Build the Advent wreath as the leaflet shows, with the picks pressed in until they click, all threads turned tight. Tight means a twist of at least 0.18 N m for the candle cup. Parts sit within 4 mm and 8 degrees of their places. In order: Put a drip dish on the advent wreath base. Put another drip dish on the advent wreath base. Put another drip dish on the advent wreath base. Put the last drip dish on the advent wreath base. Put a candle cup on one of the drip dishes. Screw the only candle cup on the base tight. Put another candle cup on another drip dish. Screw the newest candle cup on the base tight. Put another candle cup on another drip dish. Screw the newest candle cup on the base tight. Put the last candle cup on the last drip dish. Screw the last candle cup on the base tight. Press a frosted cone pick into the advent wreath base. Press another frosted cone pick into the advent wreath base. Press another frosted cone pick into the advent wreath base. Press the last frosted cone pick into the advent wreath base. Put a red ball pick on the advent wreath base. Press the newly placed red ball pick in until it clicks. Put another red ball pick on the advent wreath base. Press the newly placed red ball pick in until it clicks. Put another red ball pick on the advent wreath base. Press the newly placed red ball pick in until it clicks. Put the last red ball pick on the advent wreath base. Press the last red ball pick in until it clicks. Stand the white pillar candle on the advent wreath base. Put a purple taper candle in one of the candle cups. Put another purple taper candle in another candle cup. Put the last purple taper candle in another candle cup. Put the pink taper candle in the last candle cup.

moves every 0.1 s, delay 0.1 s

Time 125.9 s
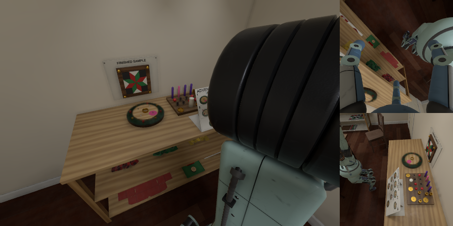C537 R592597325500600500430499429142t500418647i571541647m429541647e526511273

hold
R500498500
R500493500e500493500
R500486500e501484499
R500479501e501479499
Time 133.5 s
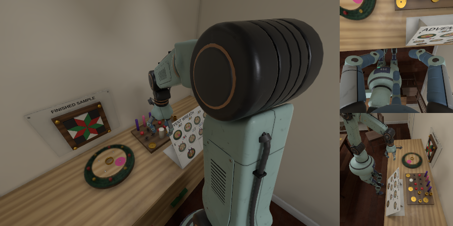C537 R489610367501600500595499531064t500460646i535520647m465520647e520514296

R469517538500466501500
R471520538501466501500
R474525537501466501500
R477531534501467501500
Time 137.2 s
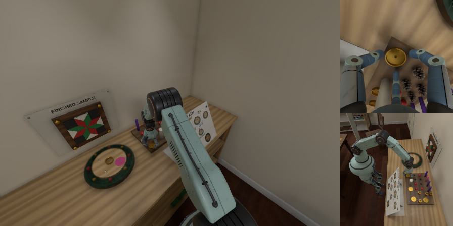C537 R469681402500600500433500574064t500460646i535520647m465520647e496559344

R500505500
R500505500
R500505500
R500506500
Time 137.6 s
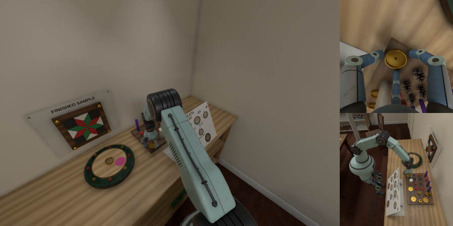C537 R469684402500600500433500574064t500460646i535520647m465520647e496561345

R500506500
R500500500
hold
hold
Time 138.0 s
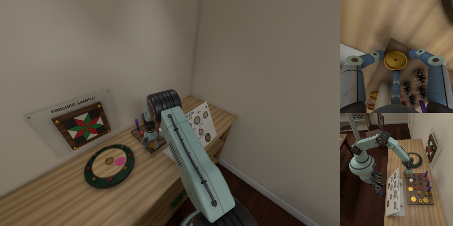C537 R469684402500600500433500574065t500460646i535520646m465520647e496561345

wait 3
Rt500502500i498499500m502499500
Rt500504500i496498500m504498500
hold
Rt500504500i496498500m504498500
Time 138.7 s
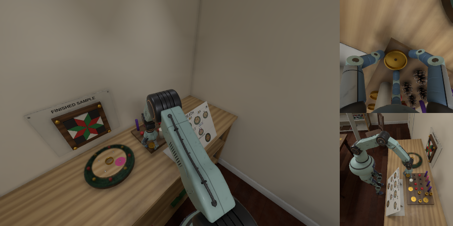C537 R469685402500600500433500574059t500463646i533519647m467519647e496561345

Rt500504500i496498500m504498500
Rt500504500i496498500m504498500
Rt500504500i496498500m504498500
Rt500499500i496498500m501500500
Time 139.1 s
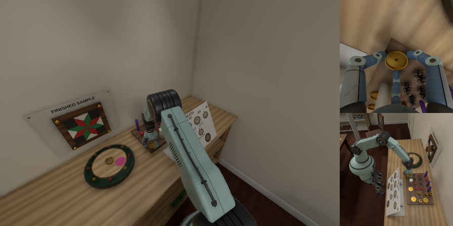C537 R469684402500600500433500574052t500466646i529517647m470517647e496561345

Rt500502500i496498499m504498499
Rt500507498i490494497m510494497
Rt500513496i486492494m516491494
R499494500i485492494
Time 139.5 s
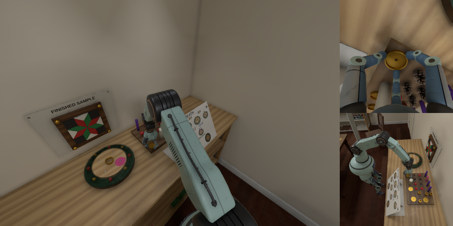C537 R469685402500600500433500574049t500467646i528516646m472516646e496561345

R498484500m515491494
R491474497
R481467494m514491495
R467469491500499500500
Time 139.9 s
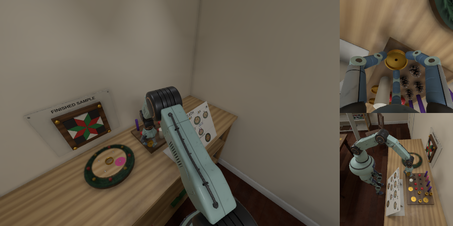C537 R466677401500600500433500574048t500468646i528515646m472516646e496558343

R455476488
R448484486
R449491487
R454496488
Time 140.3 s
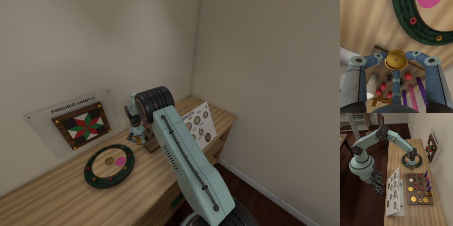C537 R444667395501600500432500573048t500468646i527515646m472516646e486556336

R461498489
R459499489500499501500
R452501488
R449502487
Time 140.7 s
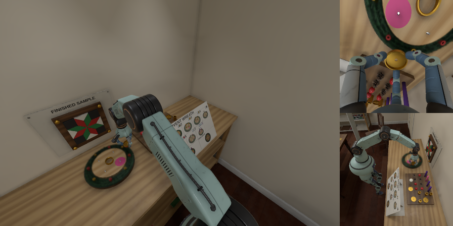C537 R428666391500600500431500573048t500468646i527515646m472516646e480561334

R450504487
R459506489
R471509492
R485512496
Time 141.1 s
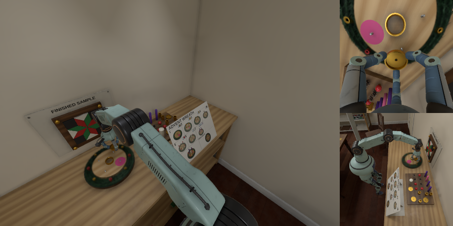C537 R408669385501600500431500573048t500468646i527515646m472516646e468576330

R495515499
R499511500
R500505500
hold
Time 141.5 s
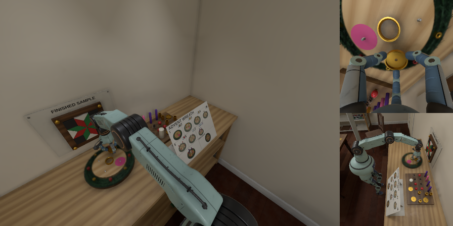C537 R406673385500600500431500573048t500468646i527515646m472516646e467579331

hold
hold
R499500502
R498500503i486492495m513490494
R498503502
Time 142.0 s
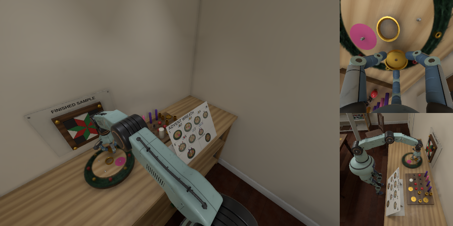C537 R406674385500600500431500573048t500468646i527515646m472516646e467580331

R499505500
R500506500
R500505500
R500505500
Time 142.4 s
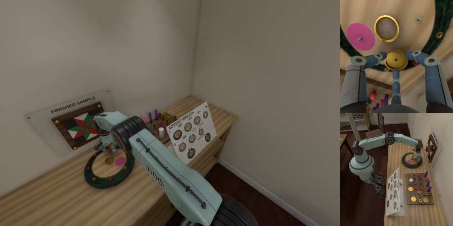C537 R406676386500600500431500573048t500467646i527515646m472515646e466582331

R500505500
R500505500
Rt500512496i487492495m513493496
R500502500
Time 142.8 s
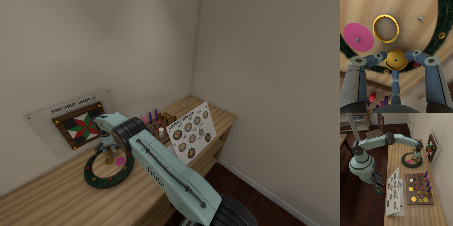C537 R406678385500600500431500573047t500468646i527515646m472514646e466583331

hold
R500502500
R500502500
hold
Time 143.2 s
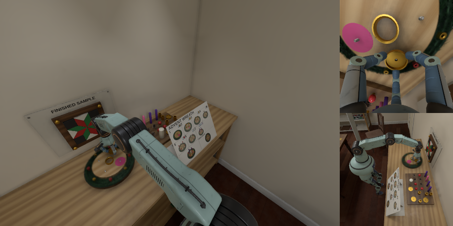C537 R406678386500600500431500573047t500468646i527515646m472515646e466584331

R500501500
R500502500
R500503500
R500504500
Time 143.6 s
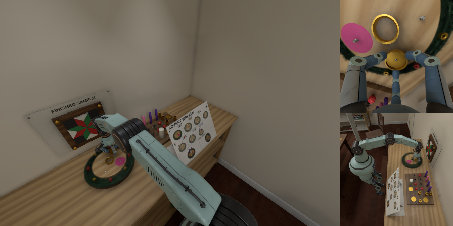C537 R406679385500600500431500573047t500468646i527515646m472515646e466584332

R500504500
R500504500
R500503500
R500504500
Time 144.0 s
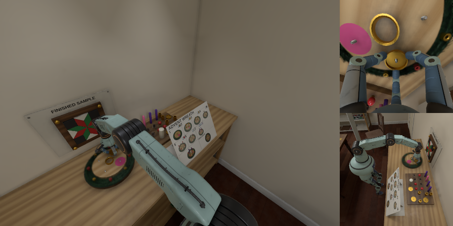C537 R406681385500600500431500573047t500468646i527515646m472515646e466585332

R500504500m514493495
R500500500
hold
hold
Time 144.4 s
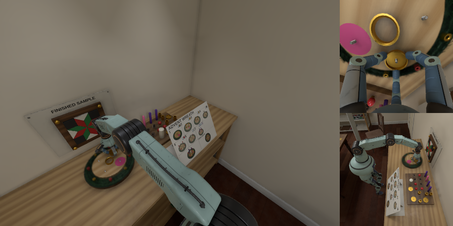C537 R406681385500600500431500573047t500468646i527515646m472515646e466586332

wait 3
Rt500508498i490494497m510494497
Rt500503499i496498499m504498499
Rt500499500i501501500m499501500
Rt500497500i503502500m497502500
Rt500495500i504502500m496502500
Rt500493500i506504500m494504500
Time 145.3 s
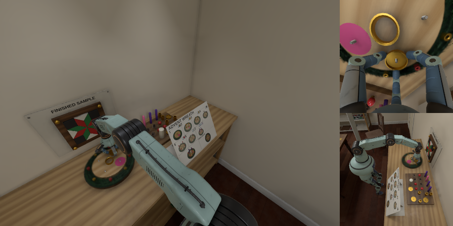C537 R406681385500600500431500573054t500465646i530517646m470517646e466586332

Ri507504500
Ri507504500
R500499500t500499501i505503501
R501490500
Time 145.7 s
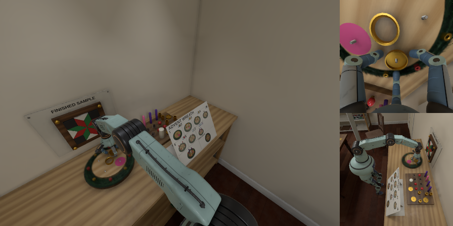C537 R406681385500600500431500573066t500460646i536521646m465520646e466586332

R504480502i499500500
R517472509500501500500i497499500
R531470516500504500500
R543472523500507500500i498499500
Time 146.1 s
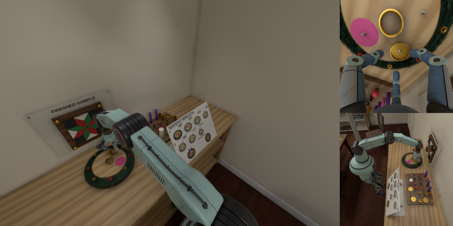C537 R411672388500600500432500574066t500459647i536521647m465520646e468579332

R550480526499509500500
R553486528499510499500
R554488529500511499500
R554490529500511500500
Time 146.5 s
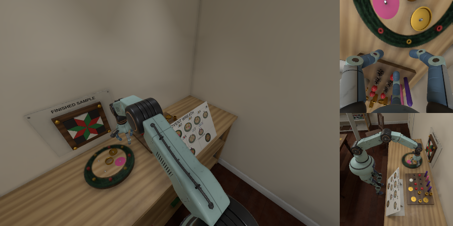C537 R432664400500600500443500582065t500459647i535521647m465520646e480566337

R555491529500511500500
R555491529500511499500
R554491528500511499500
R553492528500511499500
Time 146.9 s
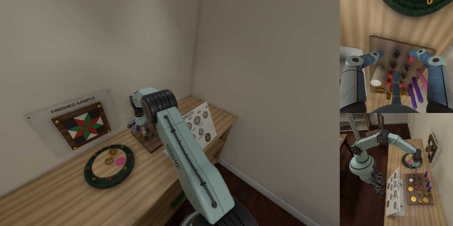C537 R459659414500600500460500591065t500459647i535521647m465520646e495560344

R554493529500510500500
R556496530500510500500
R555501529500511499500
R551512527500510499500
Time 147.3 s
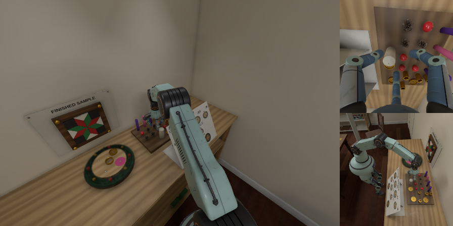C537 R482657427499600499475500597065t500459647i535521647m465520646e507562350

R546522525501508499500
R533534518501505500500
R520540511
R508535505
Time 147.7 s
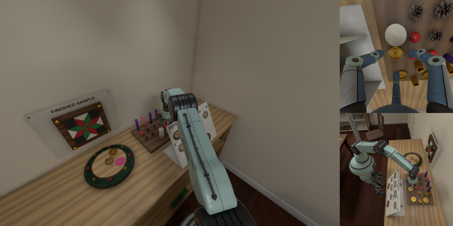C537 R498671435499600500483500599065t500459647i535521647m465520646e514573357

R502525501
R500513500
hold
hold
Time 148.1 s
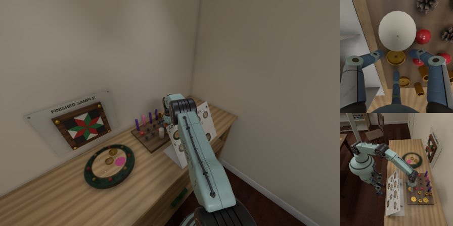C537 R498678435500600500483500598065t500459647i535521647m465520646e514577358

hold
R502507502
R504514504
R504516503500501499500
R502514501
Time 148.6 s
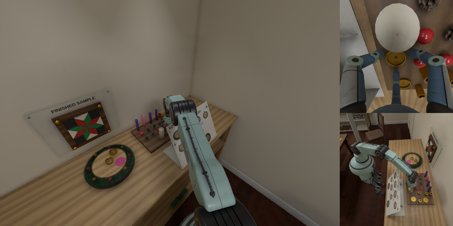C537 R499681436500600500483500599065t500459647i535521647m465520646e514581359

R500508500500500500500
R500503500
hold
hold
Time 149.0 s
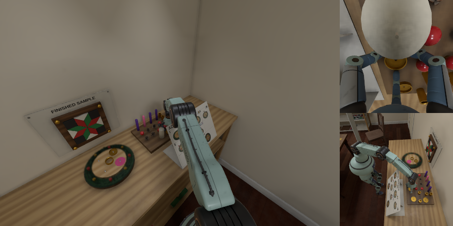C537 R500684436500600500483500599065t500459647i535521647m465520646e514583360

Rt500506500i496497500m504498501
hold
Rt500506500i496497500
Rt500506500i495498500m504497500
Rt500506500i495498500m505497500
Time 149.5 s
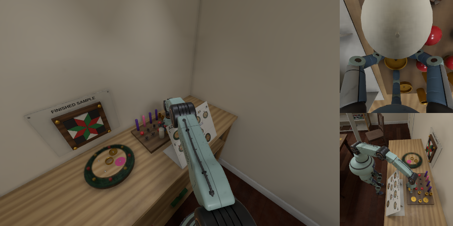C537 R500684436500600500483500599056t500465647i532518647m468519647e514583360

Rt500506500i495498500m505497500
Rt500501500i496497500m501500500
Rt500505498i495496498m506496498
Rt500510496i489493495m512493495
Rt500514495i484491494m517490493
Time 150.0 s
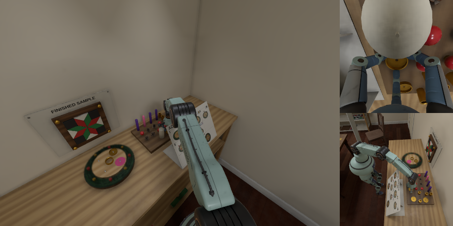C537 R500684436500600500483500599049t500469647i528516647m471517647e514583360

R500498500
R500490500
R499478500
R498463499
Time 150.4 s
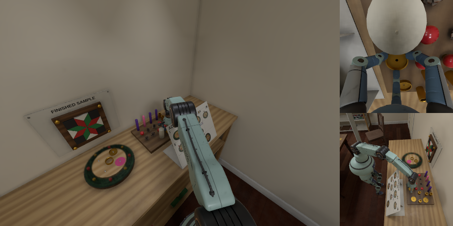C537 R499680436500600500483500599047t500470646i527516646m471517646e514580359

R495451497
R488448492
R480450488
R470466482499499500500
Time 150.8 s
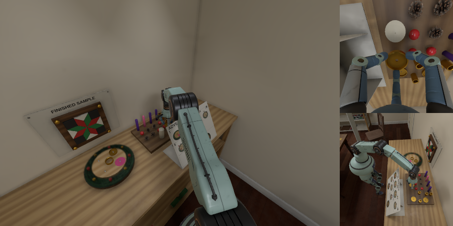C537 R496661434500600500483500599047t500470646i527516646m471517646e513569355

R462483477
R453497473500499500500
R448504470500499500500
R446507468
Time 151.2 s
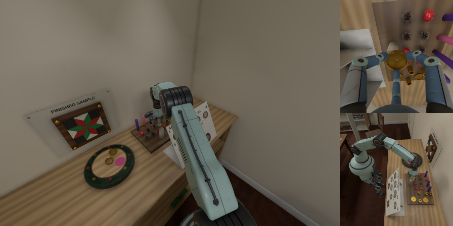C537 R478655424500600500482500598047t500470646i527516646m471517646e506559348

R446507468499499500500
R447507469
R447508468500499501500
R447507468500498501500
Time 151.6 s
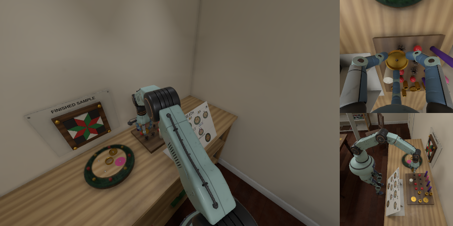C537 R455658410501600500481500598047t500470646i527516646m471517646e494558342

R446507468
R446507468
R447507469500499500500
R447507468
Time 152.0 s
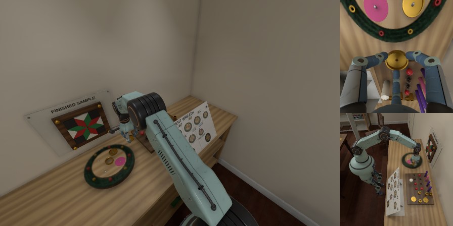C537 R429662394501600500479500598047t500470646i527516646m471517646e479562334

R447508468
R446508468500499501500
R446509468
R448510469
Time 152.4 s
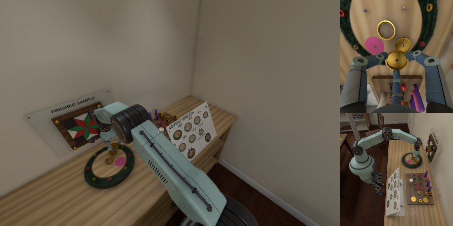C537 R408665381501600500478500597047t500470646i527516646m471517646e470568329

R453512472499499500500
R462514477
R474516485
R487517492
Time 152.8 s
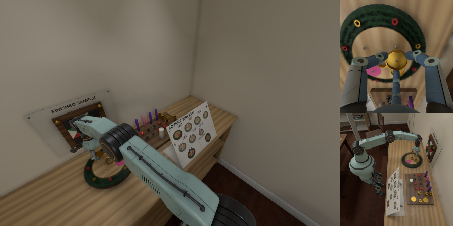C537 R389671370501600500477501597047t500470646i527516646m471517646e458587323

R496517498
R499510500
hold
hold
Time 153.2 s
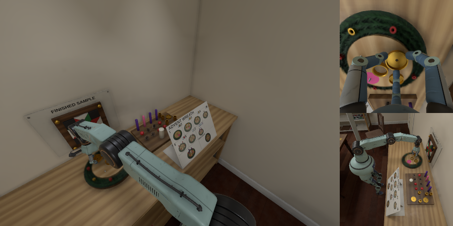C537 R388676369501600499477501597047t500470646i527516646m471517646e457592322

R501500500500500501500
R502500499
R502500497501500501500
R502501497
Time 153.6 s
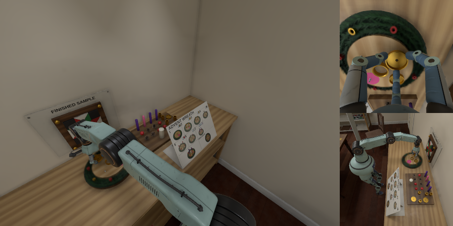C537 R388676368500600500477500597047t500470646i527516646m471517646e458588322

R501502499
R500504500
R500504500
R500502500
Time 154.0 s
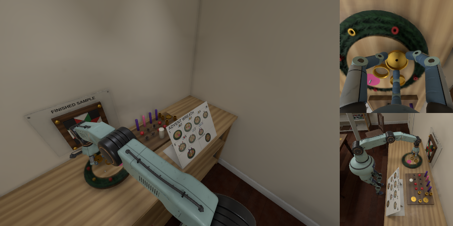C537 R389677368500600500477500597047t500470646i527516646m471517646e458587322

R500502500
hold
R500501500i485491494m515490495
R500501500
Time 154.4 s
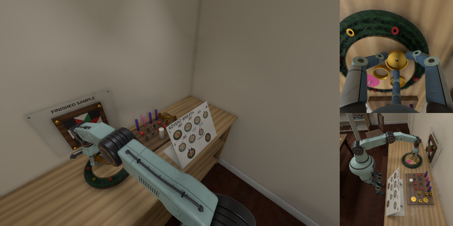C537 R389678368499600500477500597047t500470646i527516646m471516646e458588322

R500502500
hold
R500502500
R500503500
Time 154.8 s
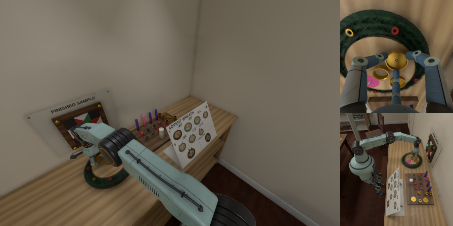C537 R389679368499600500477500597047t500470647i527516646m471516647e458588322

R500503500
R500503500
R500504500
R500505500
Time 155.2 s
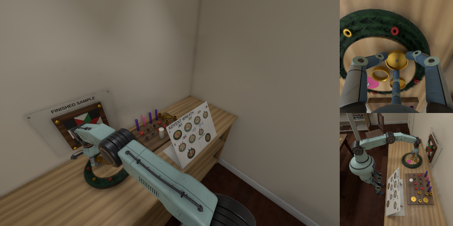C537 R389680368499600500477500597047t500470647i527516646m471516647e458589322

R500504500
R500504500
R500500500
hold
